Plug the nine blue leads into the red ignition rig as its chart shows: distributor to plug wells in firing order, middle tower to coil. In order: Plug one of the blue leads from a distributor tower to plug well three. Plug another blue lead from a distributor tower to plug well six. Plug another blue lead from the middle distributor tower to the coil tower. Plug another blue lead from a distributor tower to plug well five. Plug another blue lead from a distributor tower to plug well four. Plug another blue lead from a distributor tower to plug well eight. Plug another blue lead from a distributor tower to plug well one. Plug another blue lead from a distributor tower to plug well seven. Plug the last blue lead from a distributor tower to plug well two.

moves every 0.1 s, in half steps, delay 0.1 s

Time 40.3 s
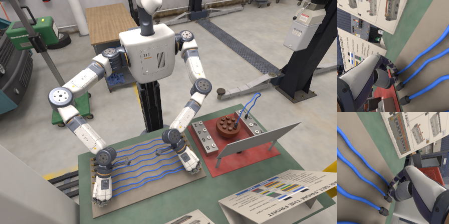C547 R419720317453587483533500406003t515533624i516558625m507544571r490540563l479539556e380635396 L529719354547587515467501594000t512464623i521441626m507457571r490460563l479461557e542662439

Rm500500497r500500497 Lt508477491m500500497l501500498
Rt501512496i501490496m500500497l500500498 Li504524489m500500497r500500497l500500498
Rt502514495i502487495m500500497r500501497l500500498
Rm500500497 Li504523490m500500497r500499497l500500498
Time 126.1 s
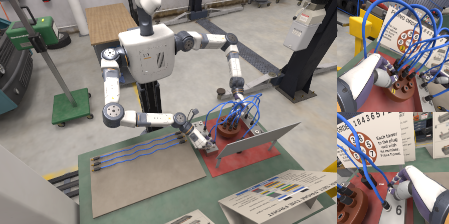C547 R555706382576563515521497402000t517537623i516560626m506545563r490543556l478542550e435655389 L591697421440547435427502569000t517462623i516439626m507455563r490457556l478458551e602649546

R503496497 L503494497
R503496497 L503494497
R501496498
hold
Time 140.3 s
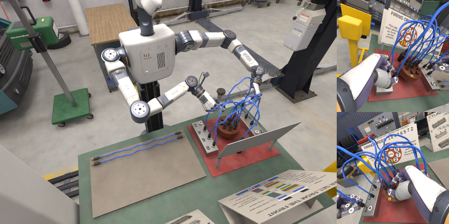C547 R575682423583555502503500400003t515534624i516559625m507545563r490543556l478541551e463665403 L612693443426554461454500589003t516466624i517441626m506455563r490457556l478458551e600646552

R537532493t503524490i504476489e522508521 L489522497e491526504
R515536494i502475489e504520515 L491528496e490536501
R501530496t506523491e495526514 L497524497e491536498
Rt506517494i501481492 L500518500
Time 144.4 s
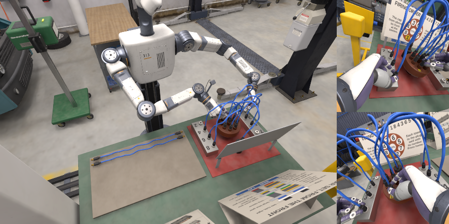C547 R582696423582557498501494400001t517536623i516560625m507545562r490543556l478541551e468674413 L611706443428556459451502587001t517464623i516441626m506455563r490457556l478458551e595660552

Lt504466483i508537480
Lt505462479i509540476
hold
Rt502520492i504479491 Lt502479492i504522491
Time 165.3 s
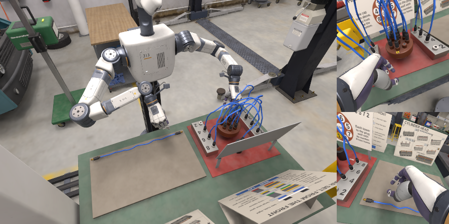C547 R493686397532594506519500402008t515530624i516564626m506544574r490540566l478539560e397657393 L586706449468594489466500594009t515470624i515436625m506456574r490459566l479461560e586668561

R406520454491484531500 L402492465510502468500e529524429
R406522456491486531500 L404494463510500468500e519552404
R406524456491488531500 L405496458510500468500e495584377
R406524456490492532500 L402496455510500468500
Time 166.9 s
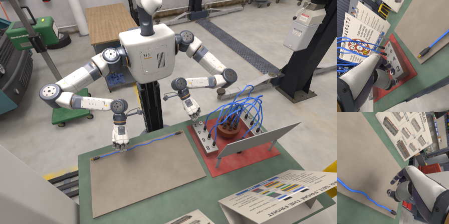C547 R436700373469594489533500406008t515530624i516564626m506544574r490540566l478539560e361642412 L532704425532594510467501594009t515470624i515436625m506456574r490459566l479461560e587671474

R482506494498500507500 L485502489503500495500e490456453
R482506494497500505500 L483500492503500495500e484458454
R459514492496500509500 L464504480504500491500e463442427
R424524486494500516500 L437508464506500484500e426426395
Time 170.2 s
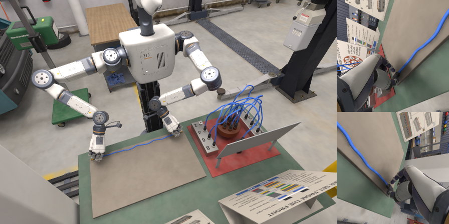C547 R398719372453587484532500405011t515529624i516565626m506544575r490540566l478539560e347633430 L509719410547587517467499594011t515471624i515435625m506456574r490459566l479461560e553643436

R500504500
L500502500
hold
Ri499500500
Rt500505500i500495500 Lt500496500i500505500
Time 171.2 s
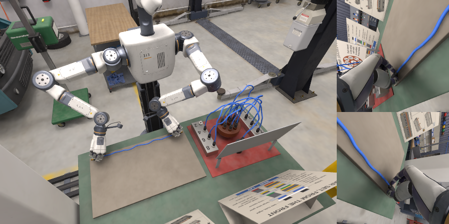C547 R399720372453586483533499405010t515529625i515563627m506544574r490540566l478539560e347634429 L509720410547587516467500594006t515467624i515437626m506456574r490459566l479461560e554645437

Ri502489498 Lt500499500i501505499
Rt501506499i502489497m500500499 Lt501490497i502513496m500500499r500500498l500500499
Rt502516495i504479492m500500497r500500498l501501498 Lt502479493i504522491m500500497r500500497l500500497
Rt503525491i505472487r500500497 Lt503475489i505528487
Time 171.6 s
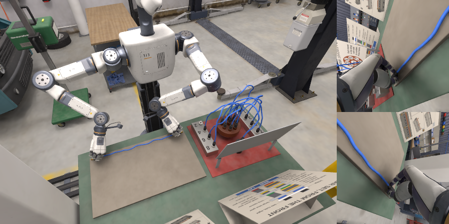C547 R399720372453586482533499405006t515530624i516558627m506544574r490540566l478539560e347634429 L509720410547587516467500594004t515466624i515439627m506456574r490459566l479461559e554645437

Rt502525491i505471486m500500497l501501497 Lt503476490m500500497r500500497l501500497
Rt502523492i505471486m500500497r500500497 Li505528487m500500497r500500497l501499498
Rm500500497r500500497l500500498 Lm500500497l501499498
Ri505472487m500500497l500500498 Lm500500497r500500497l500500498
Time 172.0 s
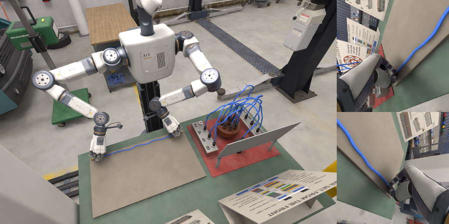C547 R399720372453586482532499405003t514533624i516557626m506544570r490540563l479540557e347634429 L509720410547587516467501594001t515464624i516440626m506456570r490460562l479460556e554645437

Rt504523491m500500497r500500497l500500498
R497500503 L497502503m500500497r500499497l500500498
R497486503m500500497r500501497l500501498 L497486503
R500466502 L501466504500500502500
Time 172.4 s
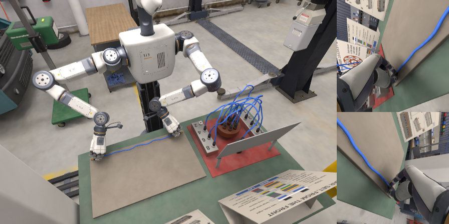C547 R399720372453586483532499405003t515533624i516557626m506544567r490540560l479540554e347633429 L509720410547587516467500594001t515464624i516440626m506456567r490459559l479460554e554645437

R517444502504500493500t502516495i504479491m500500497r500501498l500501498 L517446504498500509500t502479492i503525489m500500497r500499498l500499498
R532438504508500482500t501509498i502486495m500500497r500501498l500501498 L534438506494500518500t502487496i502517494
R541444506510500473500t501510497m500501498 L545446507490500527500t502490497i501514495e590458539
R542458510510500468500r500501499 L544462509490500534500i499514495m500499499r499499499l500499499
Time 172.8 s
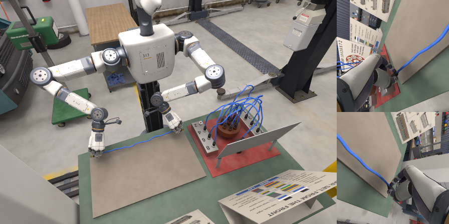C547 R401711373458590486532500405004t515532624i516556626m506544564r490541557l478541552e345630433 L511710411542590515467500595002t515465624i519440626m506456564r490458557l478459551e561640439

R540468512511500464500r500502499 L538472511489500536500t503486495i501517494
R540474512513500464500 L534476510489500536500t502487496i501515495
R545476513513500462500 L532478512489500536500t502488496i502513495
R550476516511500462500 L532480512489498536500i502513496
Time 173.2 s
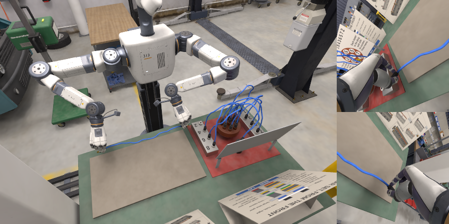C547 R411704375480598493532500405005t515531624i516556626m506545563r490543556l478542551e343626438 L519704412519598507467500595003t516466624i516441626m506455563r490457556l478458550e580636451

R554478517511500464500 L532482512487498536500e574500586
R558480518513498464500 L534482510487496536500
R561480520514498465500 L532484510487490536500
R561482520512496466500 L530486511488484534500
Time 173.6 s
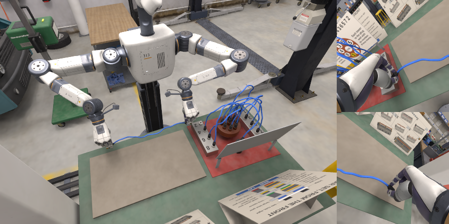C547 R423699379506600502533500405005t514531624i516556626m506545563r490543556l478542551e343625440 L524700414494600498466500594003t516466624i516441626m506455563r490457556l478458550e596636469

R561484520510496468500 L526488512487480530500
R560486518510496473500t503513496i502488495 L523490511489478528500
R558486518510494475500 L521494509488474526500
R556488517510494475500 L518494506488472524500
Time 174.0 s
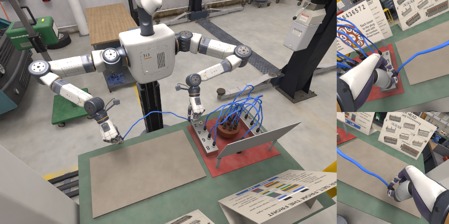C547 R436696384527596510535500406005t514531624i516556626m506545563r490543556l478542551e343626438 L529697416473595487454499589003t516466624i516441626m506455563r490457556l478458550e603639484

R552490516509496477500 L516496506487470520500e511518534
R552492518509496477500 L516496506486468518500e507518527
R554492519509494479500 L514498507486468518500e504520522
R556492519509494479500 L514498505486468516500
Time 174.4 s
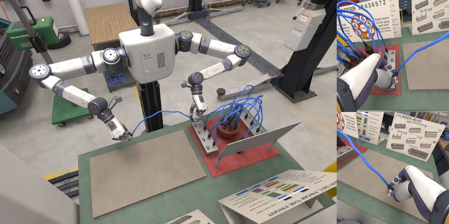C547 R448693387542589517538500408005t515531624i516556626m506545563r490543556l478542551e345628434 L532696417464589472437499578003t516466624i516441626m506455563r490457556l478458550e605643492

R556492519509494479500 L514498505484470517500
R556492519509496479500 L513498503483470515500
R557494521511496479500 L511500503483468513500
R557494521511494479500 L509500504481468513500
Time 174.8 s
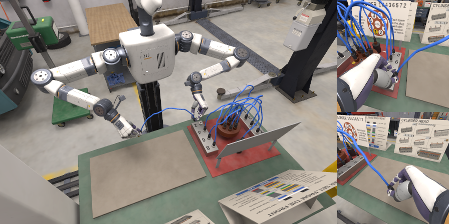C547 R460691391554581524542500409005t516531624i516556626m506545563r490543556l478542551e348632428 L535695417462580454422499562003t516466624i516441626m506455563r490457556l478458550e605649496

R559494520509494479500 L509502504481468513500
R561494520509496479500e527522462 L509502504480468511500
R563494521510496481500 L509502502482468509500
R565494520508494482500 L511502501483468506500e475554492
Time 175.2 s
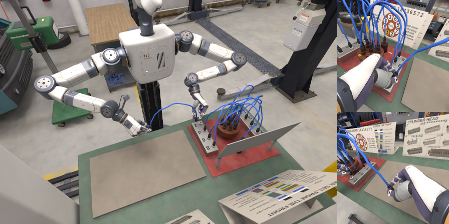C547 R472690396564570532545500411005t516531624i516556626m506545563r490543556l478542551e352637421 L537695417468569436410498543003t516466624i516441626m506455563r490457556l478458550e603656496

R565496520508494483500 L513502501483466504500e468568496
R563498519509494485500 L514502505484464502500t501486496i502514495e464570497
R563496519507494488500 L516500504486464502500t501484495i502517494e461566493
R563498521506494490500 L517500504490464501500t501481493i503520492
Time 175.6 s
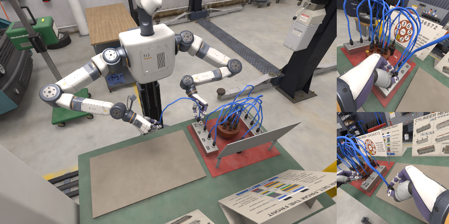C547 R486688400570560539549500413005t516531624i516556626m506545563r490543556l478542551e360644413 L540694417483560422402499521003t516466624i516441626m506455563r490457556l478458550e598668495

R563498519504496493500 L521500501492462500500t502479492i504522491e463550483
R560500518503496495500 L518498499492462500500t501481493i503520492e439582512
R558500516501494498500 L521498501496464499500t501488496i500513495e405622549
R552500516t500512496i502488496 L526500506500464500500t503485495i498517493e382630565
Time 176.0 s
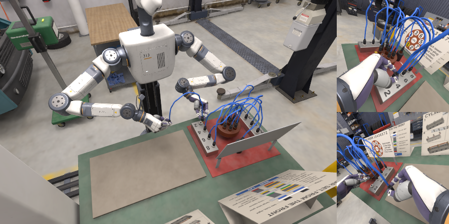C547 R499688405572555543552500414005t516531624i516556626m506545563r490543556l478542551e369653407 L545694417503554416400499495002t515465624i520441626m506455563r490457556l478458550e589681494

R554500517500496500500 L533500508500462498500t504482494i504519493e377608552
R558502516498496500500 L534498506500460498500t503479492i504522491e380582531
R571506519498494500500 L540496502501460498500t503476491i504524490e392560515
R582508522 L546492503501462498500t503474489i504526488e410540502
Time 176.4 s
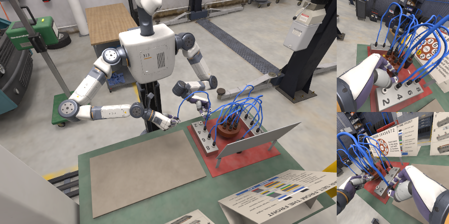C547 R510688408570555546555500416005t515531624i516557626m506545563r490543556l478542551e380659401 L552694419525555420405499469003t516465624i517441626m506455563r490457556l478458550e565704504

R594512528500498500500 L557488504501472498500e435526504
R603516531500498500500t501513496i502486495 L564480506500482498500e457518509
R600518534 L566472508500490500500t502477491i504524490e470512512
R589520535 L566466508t503475490i505526489e473508509
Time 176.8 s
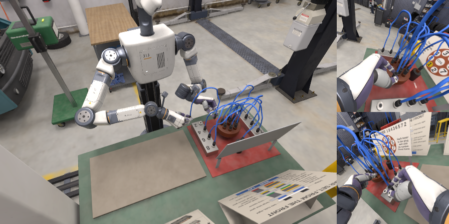C547 R528690413569555548557500418005t515531624i516557626m506545563r490543556l478542551e400669397 L564692420541556428413500450002t516465624i516441626m506455563r490457556l478458550e551710505

R563522529t502516495i503484494 L551474506i504526488e477508508
R538524519t502518494i503481493 L534486504e484506508
R515528511 L515506500t503476490i504525489e489506513
R505530503t501512497i502488496 L504522499t502484494i502517493e495504520
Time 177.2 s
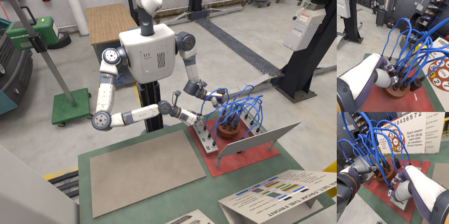C547 R543695419568555548557500418004t515531624i516556626m506545563r490543556l478542551e415676399 L575687422542556429414500449002t516465624i517441626m506455563r490457556l478458550e546711507

R500524500 L500524500t501488497i501513496
R500512500 L500512500500500498500t501488496
Li502513496
hold
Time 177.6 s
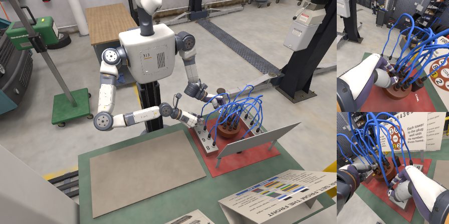C547 R543699420569555548557500418005t515531624i516556626m506545563r490543556l478542551e415679400 L575690422543555428414500449003t516466624i515440626m506455563r490457556l478458550e545712509

hold
hold
hold
R500504498495500503500 L500502500501500496500
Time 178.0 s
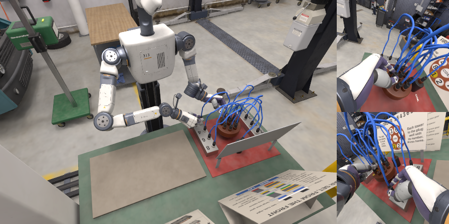C547 R543699420569555548557500418005t515531624i516556626m506545563r490543556l478542551e415679401 L575690422543555428414500449003t516465624i516440626m506455563r490457556l478458550e545712510

R501506498489500507500 L498506500502500491500
R501508498 L498510500
R502508500 L500510500
R500512500 L500512500
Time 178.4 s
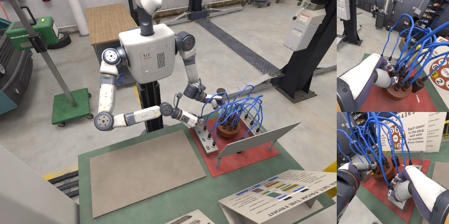C547 R543701419567559545557498418005t515531624i516556626m506545563r490543556l478542551e416679400 L575691422545554429414504449003t516465624i516440626m506455563r490457556l478458550e546712511

R500512500 L500512500
hold
L500504500
R500502500
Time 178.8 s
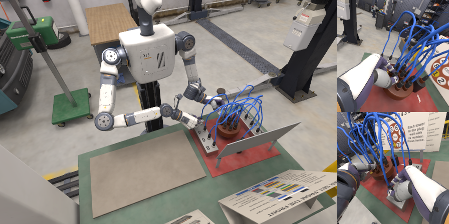C547 R543703419567559545557498418005t515531624i516556626m506545563r490543556l478542551e416680401 L575693422545554429414504449003t516465624i516440626m506455563r490457556l478458550e545712512

hold
Lt500486495i502517494
Lt501483494i503519493
Lt501482494i504520492
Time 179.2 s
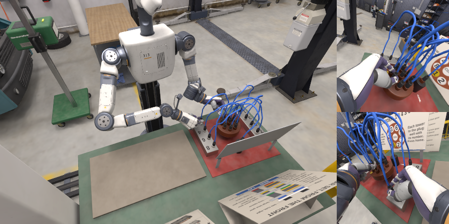C547 R543703419567559545557498418005t515531624i516556626m506545563r490543556l478542551e416680401 L575693422545554429414504449003t516465624i516440626m506455563r490457556l478458550e545712512

R500504500500500502500t502516495i503485494 L500504498t502475490i505527488l500500501
R500514502500500506500t502524491i504477490 L500512498502500500500t502473488i504529486
R502522501500500508500t503529488i505472487 L499520496t501479492i502522491
R501526504t503533485i505469483 L499526496t501476491i503525489l501500500
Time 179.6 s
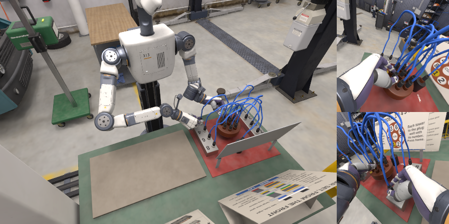C547 R543703419566560545557498418004t516531624i517556626m506545563r490543556l478542551e416679401 L575694422545554429414504449002t517465624i517441626m506455563r490457556l478458551e545712512

R501526504t504535483i506465480e501506504 L499526494t502473488i503530485
R499530504t504538480i507461475e499508504 L499526494t501469485i501534482
R501532504i508460475 L498530492t501466483i505538479
R501534504t504537481i508459473 L498528490t503463480i508541476
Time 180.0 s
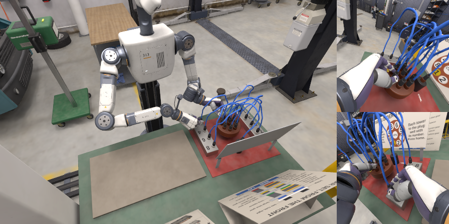C547 R543705420566560545557498418002t516534623i517557626m506545563r490543556l478542551e417680401 L575696422546553429415505448001t518464624i517440626m506455563r490457556l478458551e545712514

Ri508458474 Lt503463479i508541475
R501524504 L498522492
R500522502 L500520494
R502514500 L501512496
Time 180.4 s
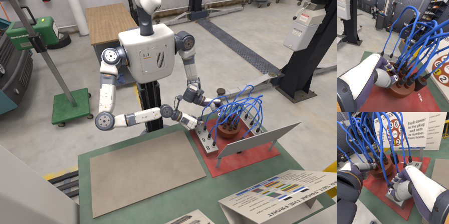C547 R543706420566560545557498418002t517535623i517558626m506545563r490543556l478542551e416680401 L574697422546553429415505448000t519461623i516438626m506455563r490457556l478458551e544712514

R503506497 L504502499e508498498
R505500495 L506496499
R503496495 L504494501
R503496495 L504494501
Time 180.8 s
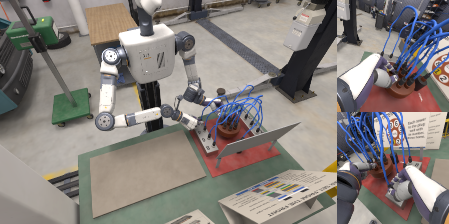C547 R543706420565561545557500418002t516535623i516558626m506545563r490543556l478542551e417679400 L575696422545554429414505449000t517462623i516439626m506455563r490457556l478458551e545712513

hold
hold
Rt505533484i508462478 Lt504467483i508539479
Rt502516495i503481493 Lt501484494i503519493
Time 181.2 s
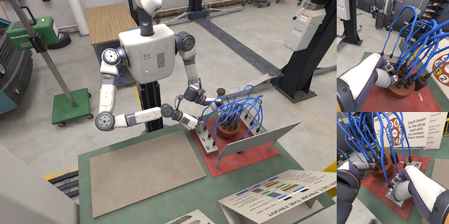C547 R543705420565561545557500418002t515534623i516558626m506545563r490543556l478542551e417679400 L575696422545555430414505449000t517462623i515439626m506455563r490457556l478458551e545712513

Rt500499500i500501500 Lt500501500i500499500
Rt500498500i500503500 Lt500502500i499497500
Rt501497500i500505500 Lt501503500i500495500
Rt500497500i499507499m500500502r500499502l500499501 Lt501502499
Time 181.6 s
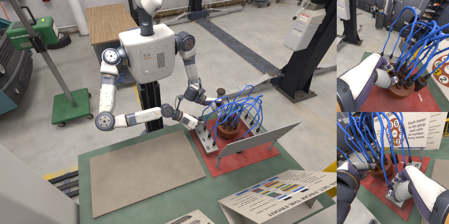C547 R543705419565561545557500418007t514531624i516559626m506545563r490543556l478542551e417679400 L575696422545554429414505449005t516466624i515437626m506455563r490457556l478458551e545712513

Rt501497500i499505499m500498507r500498506l500500503 Lt501502499i500498500
Ri499502499m500499504r500499505l500499504
Rt501500500m500499507r500499503l501498506
R493492498t500502500i500499500m500500505r500498504 L496494507i499498500
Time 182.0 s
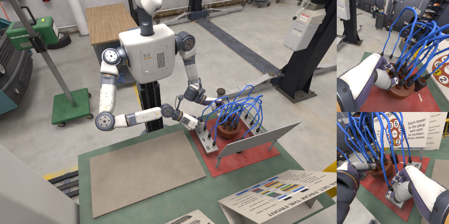C547 R543705419565561545557500418011t515528624i515565625m506544568r490541561l478541554e417679400 L575696422545554429414505449008t517468623i515435626m506455563r490457556l478458551e546712513

R485482489m500500505l500500502 L490484517
R472466480l500500502 L481472530t500501501i499500500m500501503r500501502l500501502e482504509
R461456475m500500502r500500502 L473466538t499502501i500502500r501503504e464508513
R450448465 L469470541m500501507r500502506l501502506e461508516
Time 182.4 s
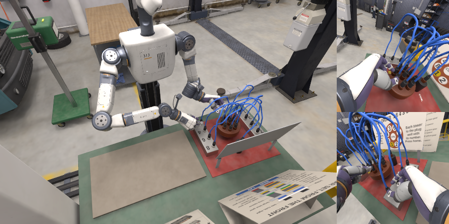C547 R540700416565561545557500418009t515530624i515564625m507543573r490539564l478540558e414676398 L573692426545555429414505449009t517469623i515433626m506455564r490458557l478459552e544712514

R444444461r500501501 L468482537m500500504r500501504l500501503
R449448461 L474494527t499500500i500502499m500500503r500500502
R457454468e453444487 L479504516m500500502r500500502l501501503
R466464474 L485508508m500500502
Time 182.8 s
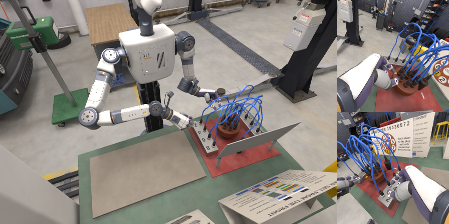C547 R529690409565561545557500418009t515530624i515564625m507543574r490540566l478539559e403665394 L567688433545555429414505449009t516470624i515436626m506456569r490460562l478460556e538713518

R474472478 L487508507m500500502r500500502l501501503
R484484487 L493506504m500500502r500500502l500500502
R492492494 Lm500500502r500500502
Lm500500502
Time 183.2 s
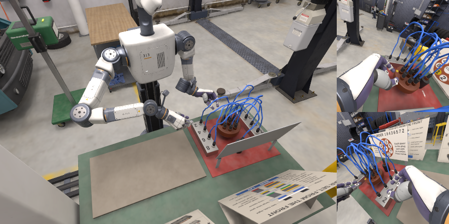C547 R524684405565561545557500418009t515530624i515564625m507543574r490540566l478539559e397658393 L565690434545555429414505449008t515470624i515436625m507456571r490460565l479461559e536713520

Lm500500502
L500500500m500500502
Rt500490500i500510500 Lt500510500i500491500
Rt500487500i500513500 Lt500514500i500487500
hold
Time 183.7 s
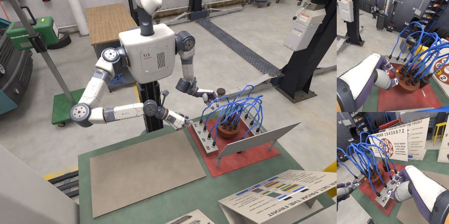C547 R524685405565561545557500418011t515528624i515566625m507543574r490540566l478539559e397658393 L565690434545555429414505449011t515471624i515435625m507456574r490460566l479461560e536713520

hold
hold
hold
hold
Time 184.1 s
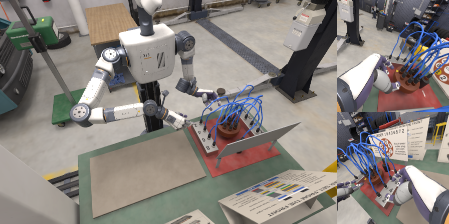C547 R524685405565561545557500418028t515517624i515577625m507543574r490540566l478539559e397658393 L565690434545555429414505449028t515483624i515423625m507456574r490460566l479461560e536713520

hold
hold
hold
hold
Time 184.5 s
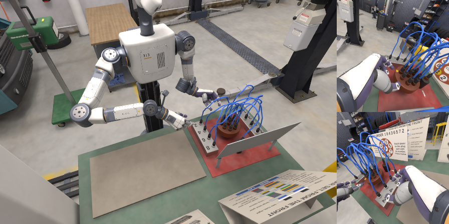C547 R524685405565561545557500418029t515517624i515577625m507543574r490540566l478539559e397658393 L565690434545555429414505449029t515484624i515423625m507456574r490460566l479461560e536713520

hold
hold
hold
hold
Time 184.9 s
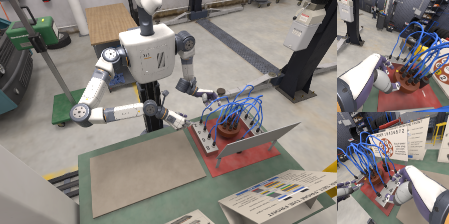C547 R524685405565561545557500418029t515517624i515577625m507543574r490540566l478539559e397658393 L565690434545555429414505449029t515484624i515423625m507456574r490460566l479461560e536713520

done
